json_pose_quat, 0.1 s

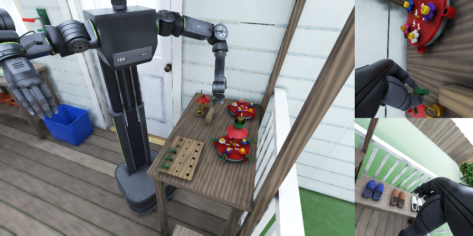R 400 -374 507, 0 0 -100, 99 17 0, 81, tips 13 -10 103, 18 89 104, 3 90 105, -11 90 102, -24 88 86. L 243 480 92, -51 -9 -85, -3 -99 13, 3, tips 13 -28 105, 14 -50 106, 5 -38 53, -9 -36 47, -18 -35 43. Base. Camera 923 -336 774, -63 47 -62, 60 80 0
{"right": {"position": [0.400, -0.374, 0.507], "rotation": [0.000, 0.644, 0.765, -0.003], "gripper": 0.081, "thumb": [0.013, -0.010, 0.103], "index": [0.018, 0.089, 0.104], "middle": [0.003, 0.090, 0.105], "ring": [-0.011, 0.090, 0.102], "little": [-0.024, 0.088, 0.086]}, "left": {"position": [0.243, 0.480, 0.092], "rotation": [0.056, 0.962, -0.032, -0.264], "gripper": 0.003, "thumb": [0.013, -0.028, 0.105], "index": [0.014, -0.050, 0.106], "middle": [0.005, -0.038, 0.053], "ring": [-0.009, -0.036, 0.047], "little": [-0.018, -0.035, 0.043]}, "base": [0.000, 0.000, 0.000]}

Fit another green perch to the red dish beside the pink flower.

{"right": {"position": [0.400, -0.378, 0.506], "rotation": [-0.002, 0.644, 0.765, -0.001]}, "left": {"position": [0.243, 0.477, 0.094], "rotation": [0.054, 0.962, -0.032, -0.264], "gripper": 0.000, "thumb": [0.014, -0.038, 0.102], "index": [0.015, -0.041, 0.102]}, "base": [-0.012, 0.017, 0.013]}
